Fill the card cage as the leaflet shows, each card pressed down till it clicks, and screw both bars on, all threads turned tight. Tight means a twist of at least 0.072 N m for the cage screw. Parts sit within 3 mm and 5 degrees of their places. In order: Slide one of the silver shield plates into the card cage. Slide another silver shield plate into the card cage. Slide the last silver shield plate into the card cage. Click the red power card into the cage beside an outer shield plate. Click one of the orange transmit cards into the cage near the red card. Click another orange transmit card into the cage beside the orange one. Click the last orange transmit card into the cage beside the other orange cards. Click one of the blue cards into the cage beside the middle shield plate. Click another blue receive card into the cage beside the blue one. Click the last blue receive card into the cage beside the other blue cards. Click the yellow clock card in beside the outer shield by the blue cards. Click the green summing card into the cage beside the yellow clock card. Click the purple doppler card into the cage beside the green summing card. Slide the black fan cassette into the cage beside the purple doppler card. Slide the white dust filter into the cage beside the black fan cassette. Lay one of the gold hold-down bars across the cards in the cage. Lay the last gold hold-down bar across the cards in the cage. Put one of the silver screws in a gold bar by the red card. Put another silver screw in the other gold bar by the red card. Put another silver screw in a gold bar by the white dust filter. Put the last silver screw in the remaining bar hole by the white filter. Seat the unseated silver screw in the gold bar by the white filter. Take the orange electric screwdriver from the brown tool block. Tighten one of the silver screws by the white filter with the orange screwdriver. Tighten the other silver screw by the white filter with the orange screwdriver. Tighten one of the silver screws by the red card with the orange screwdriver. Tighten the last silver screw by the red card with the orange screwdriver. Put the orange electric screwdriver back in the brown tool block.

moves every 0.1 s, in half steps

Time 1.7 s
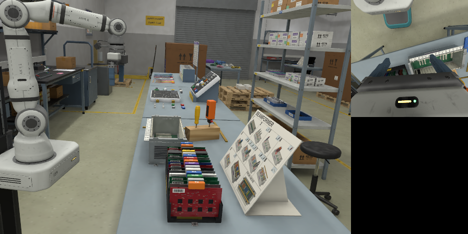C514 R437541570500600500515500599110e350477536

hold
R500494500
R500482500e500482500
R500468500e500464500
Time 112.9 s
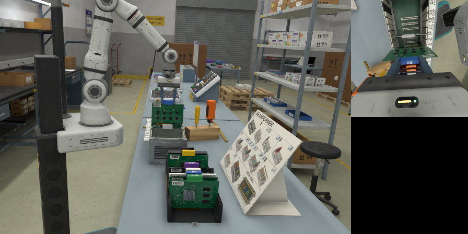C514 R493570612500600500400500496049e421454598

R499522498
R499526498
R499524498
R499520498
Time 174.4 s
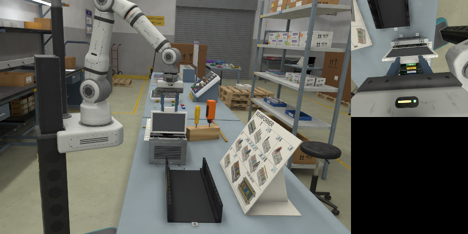C514 R495569566500600500400500495049e423455590

hold
R500500500
hold
hold
R500512500
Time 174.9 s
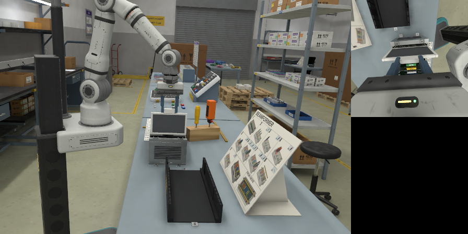C514 R495570566500600500400500495049e424455590

R499524502
R501526502
R500522500
R500520500
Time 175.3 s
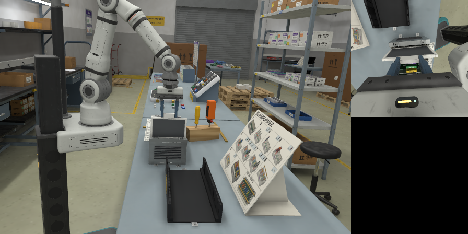C514 R495576566500600500400500495049e428456589

R500522500
R500534500
R500548500
R500558500
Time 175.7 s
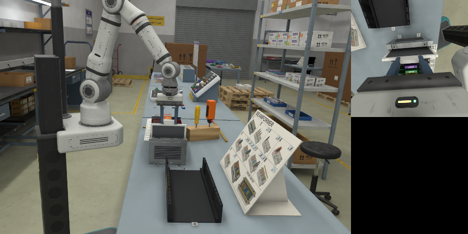C514 R495585566500600500400500495049e433457587

R500562500
R499554498
R499542498
R498530501
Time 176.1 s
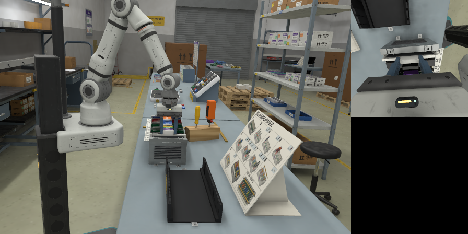C514 R495596566500600500400500495049e443461583

R498520501
R500516500
R500512500
R500506500
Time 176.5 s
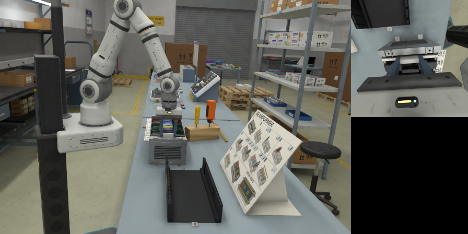C514 R495599566500600500400500495049e446462583

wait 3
R500502500500500500515
hold
hold
R500500500
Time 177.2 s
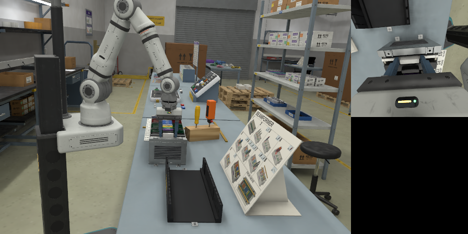C514 R495599566500600500400500495062e446462582

hold
hold
R500498500
R500484500
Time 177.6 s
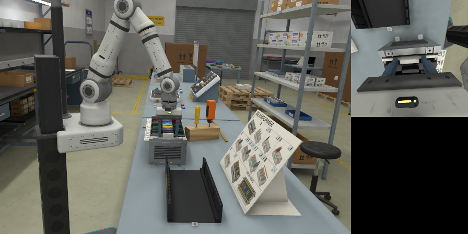C514 R495599566500600500400500495064e446462583

R500470500
R505460503502508499500
R511460510504518499462
R518470514504528501500
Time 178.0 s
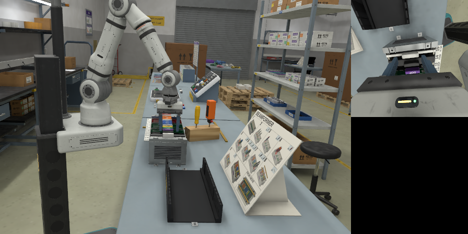C514 R496591567501600501400501502064e440459585

R522480519504534501500
R524486523506538500500
R526490522506538500500
R529494524506536500500
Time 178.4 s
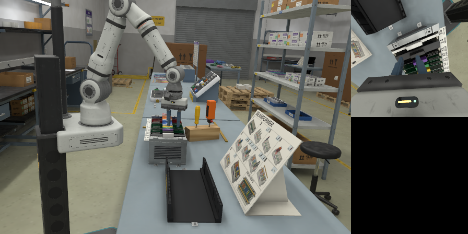C514 R501588571501600504403500526033e440459586

R531496525506536500500
R530498527506538500500
R530502527506538500500
R534504526507536502500
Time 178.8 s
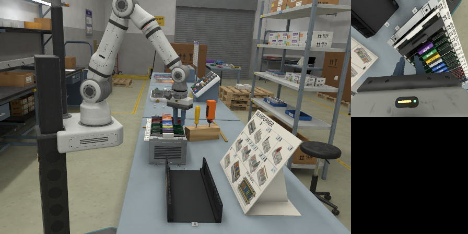C514 R508587578503600509416498555026e444461587

R534506528509536502500
R535506530509538502500
R535506530507538502500
R537508530507536504500
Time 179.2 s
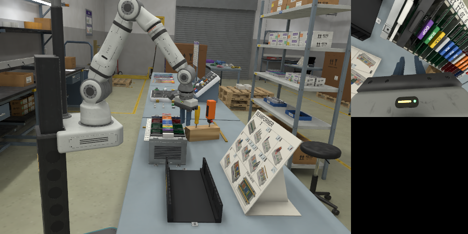C514 R515588583504599513433493574026e450463588

R539510529507536504500
R539512531507536504500
R539512531507536504500
R539512531507536504500
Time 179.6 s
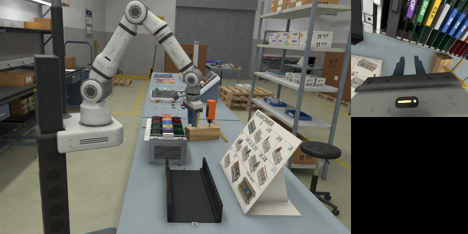C514 R524591591504598517459486590026e457467589

R540514533507536504500
R540514533508536506500
R540514533508536506500
R539514531508536506500
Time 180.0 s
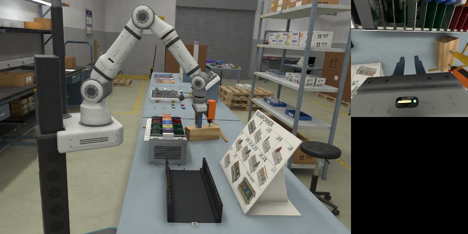C514 R532594597505598521482480596026e464471591

R539512531508536506500
R540512533510536506500
R542514533510536506500
R542514533508536508500
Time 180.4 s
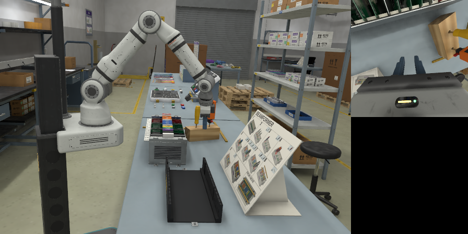C514 R542597605507596526514473595026e471476593

R540514533508536508500
R538514536508536508500
R538514534508536508500
R540516533509534510500
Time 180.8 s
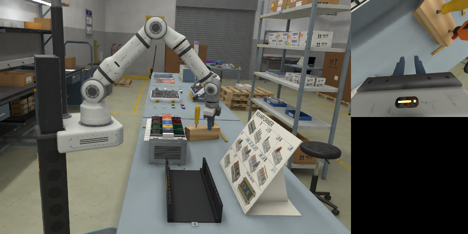C514 R550601613508595530541470586026e477482595

R540516533509534510500
R538514534509536510500
R536514534509536510500
R534516537509534510500
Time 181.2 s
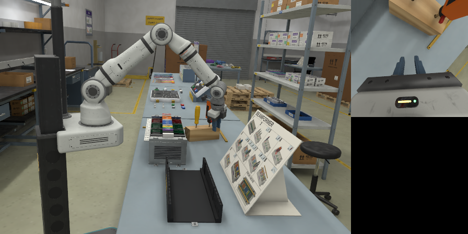C514 R559604620508594534565469569026e483488598

R536516536509534510500
R534516537509534512500
R532516535509534512500
R532518537509534512500
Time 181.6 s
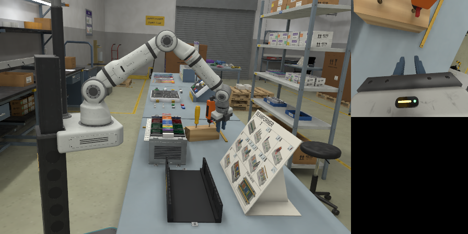C514 R566608628509592538583472548026e488495601

R530520538511534512500
R529524542509534512500
R530524544509534512500
R527522541507532513500
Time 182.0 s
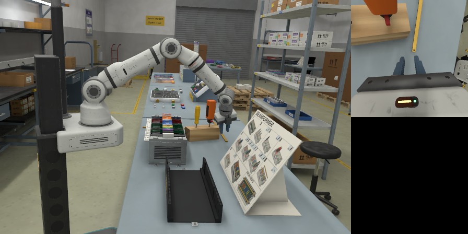C514 R573613638510590542595479523026e493503605

R521520532505530513500
R512514524504522509500
R508508514503514505500
R506504507
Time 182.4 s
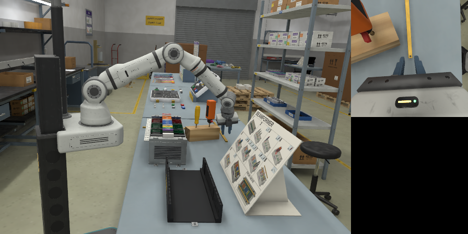C514 R576616643511590543599486505026e496508608

R502502501500502500500
hold
R498498501
hold
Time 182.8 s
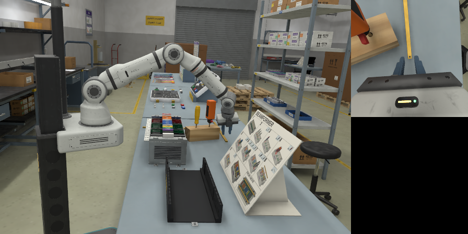C514 R577617643511590543599486504026e496509608

hold
hold
R509494510
R521488524
R539480546
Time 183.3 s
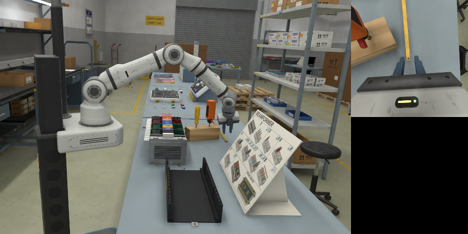C514 R579615646511590543599486504026e496510609

R553474567
R553476585
R542484599
R523494606
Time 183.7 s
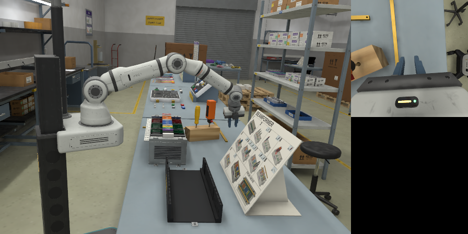C514 R588611661511590542599486504026e499522618

R505504608
R491512608
R478516607
R466524602
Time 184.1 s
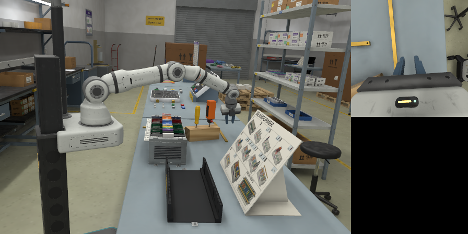C514 R588613687511590542599486504026e498532631

R456530594
R452538585
R453540574
R464532551
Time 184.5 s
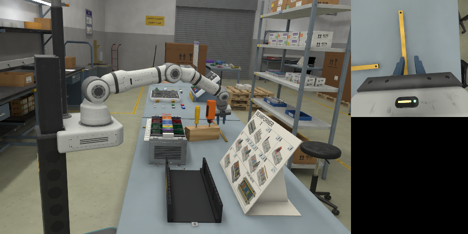C514 R579620704511590542599486504026e494535641

R477516531
R489506515
R495502505501498502500
hold
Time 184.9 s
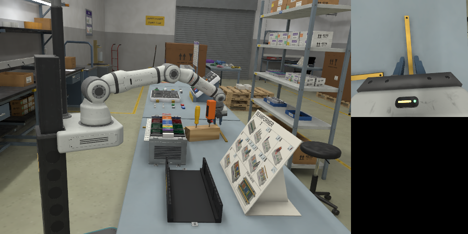C514 R575623711510590543599486505026e493536644

R499500498500500500500
hold
hold
hold
R502504499
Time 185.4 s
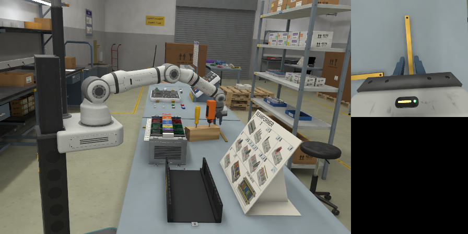C514 R575624711510590543599486505026e493536644

R504508499
R504512499
R502510499
R500510500
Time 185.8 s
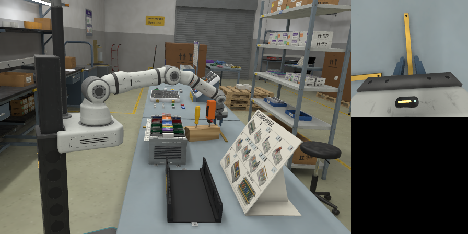C514 R576626711510590543599486505026e494539644

R500510500
R500510500
R500510500
R500510500
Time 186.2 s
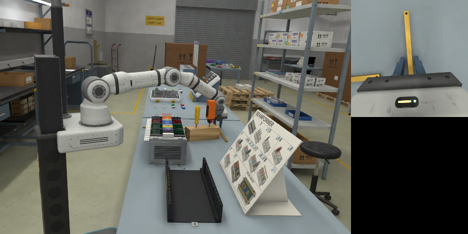C514 R576628711510590543599486505026e494540644

R500500500
hold
hold
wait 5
R500500500500500500474
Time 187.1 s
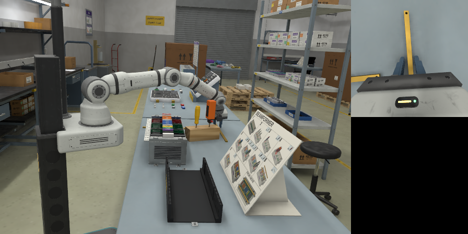C514 R576628711510590543599486505026e494541644

hold
hold
hold
hold
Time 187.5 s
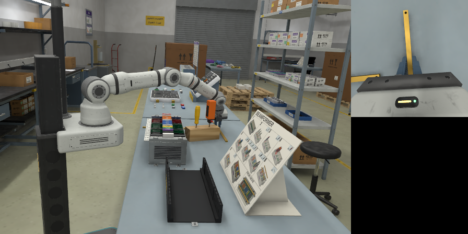C514 R576628711510590543599486505013e494541644

hold
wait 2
R500486500
R499470498
R500452494
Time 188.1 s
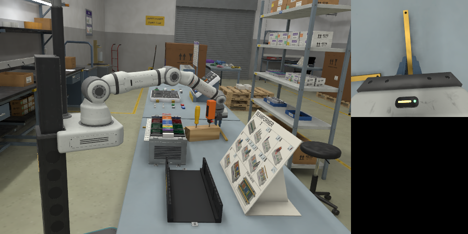C514 R576625711510590543599486505013e494538644

R500440485
R504422474
R503406464
R502400458
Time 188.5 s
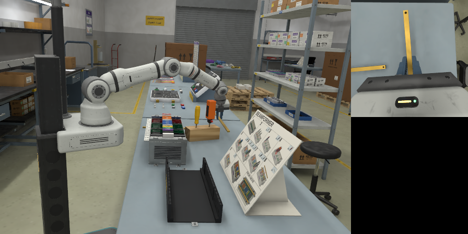C514 R577609706511590543599486505013e492525640

R501400456
R498402453499500502500
R491402451
R484406446
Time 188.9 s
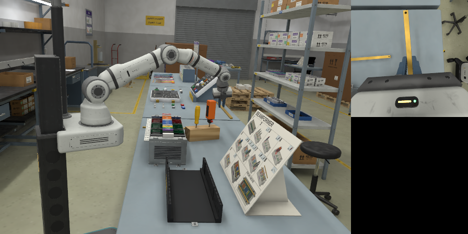C514 R576588695510590543599487504013e489509633

R477410444501502502500
R469418438
R460426432499500502500
R446440427499500502500
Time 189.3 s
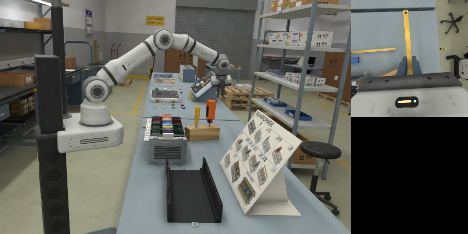C514 R571572684510590543599487503013e480491624

R437454423499500504500
R430470423499502504500
R427484424
R421498426499500502500
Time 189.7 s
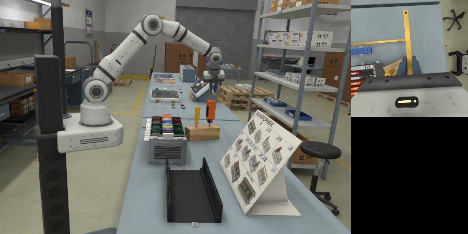C514 R555563665509590543599489502013e467475614

R419508426497500505500
R419520428497502505500
R420528432
R419536434
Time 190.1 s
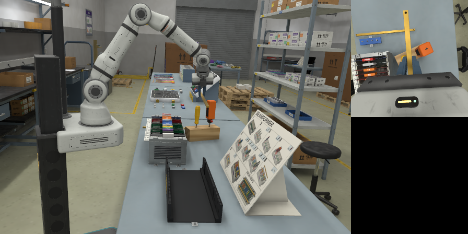C514 R537566650507590543600491501013e455466607

R420542438499500502500
R421548442499502502500
R424554445499502502500
R425558449
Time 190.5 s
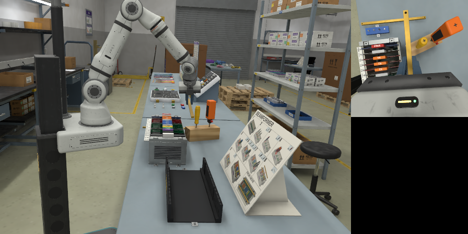C514 R520577637507590543600492500013e447462602

R430560454
R445552463
R460544475
R476534486
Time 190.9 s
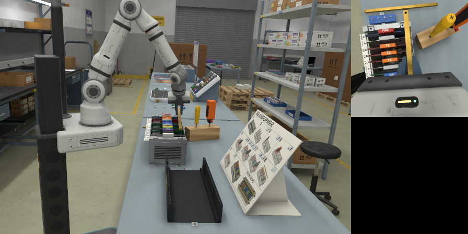C514 R508588629507590543600493500013e447462599

R488526493498498501500
R495514497
hold
hold
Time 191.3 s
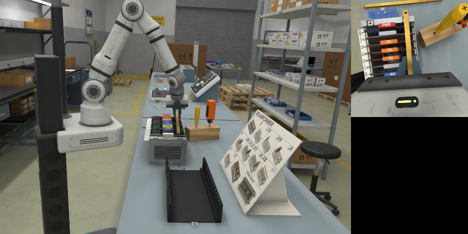C514 R506592628506591542600493501013e449463599

R500500500500498500500
R500500500
hold
hold
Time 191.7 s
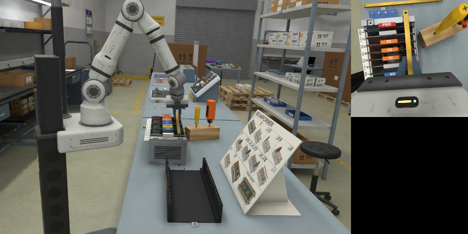C514 R506592628505590542600493502013e449463599

R502506499500498500500
R504512499498496501500
R504514499498496501500
R502514499
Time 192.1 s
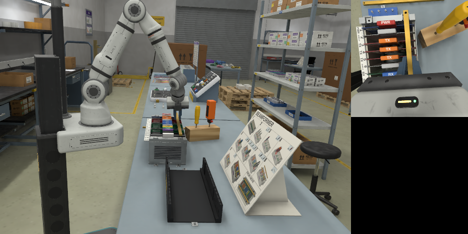C514 R507595628504591542600493505013e452464599

R499512498500498500500
R499510498
R500510500
R500510500
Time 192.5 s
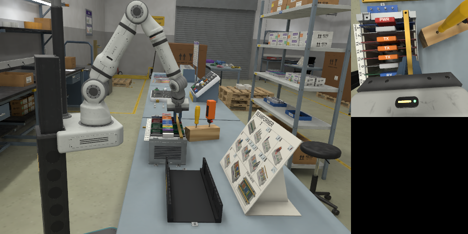C514 R507597628504591542600493506013e454465599

R500506500
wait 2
R500502500
R500500500500500500511
hold
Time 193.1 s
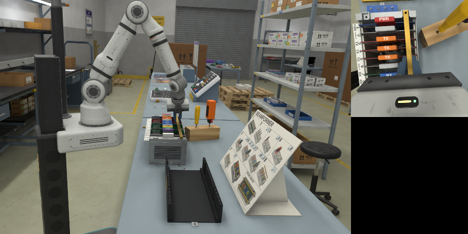C514 R507597628504591542600493505013e455465599

hold
hold
R499496498
R498484494
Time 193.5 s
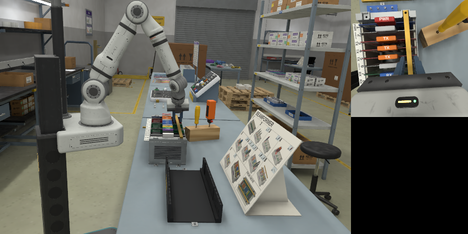C514 R507597628504591542600493506024e454465599

R497472490
R493460498498492499500
R487454512495482495500
R480458534492474494500
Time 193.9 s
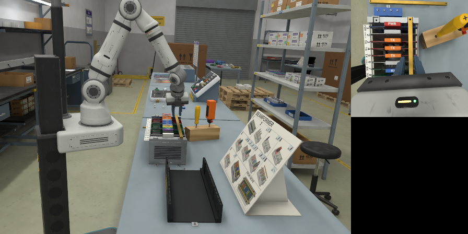C514 R505588629503592540599491515024e447462599

R474468552490468492500
R470480561488464493500
R467488564490464494500
R464496567490464494500
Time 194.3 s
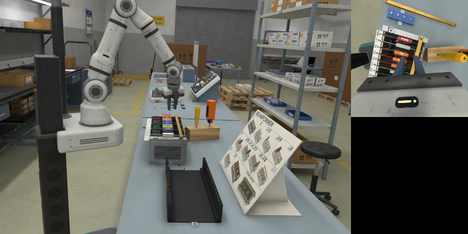C514 R498584642498595532591488541024e440459605

R464500567490462494500
R462506570493462496500
R458512571493464498500
R458516571493464498500
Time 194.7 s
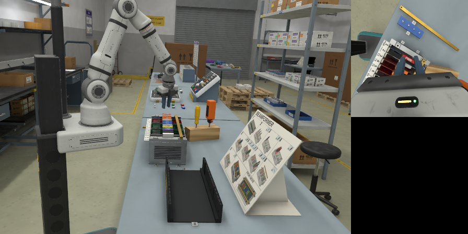C514 R491585656494597525577489563024e438460612

R458520569493462498500
R457526567493462498500
R457530567494462500500
R459534566494462502500
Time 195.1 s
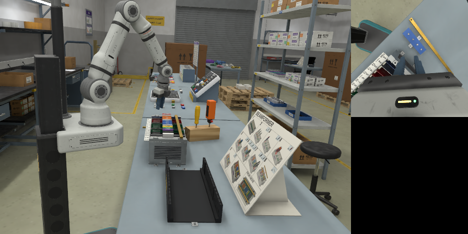C514 R480592673489598515553493585024e440463623

R460536562494464502500
R463540557496464501500
R467542554497462503500
R470546553497462503500
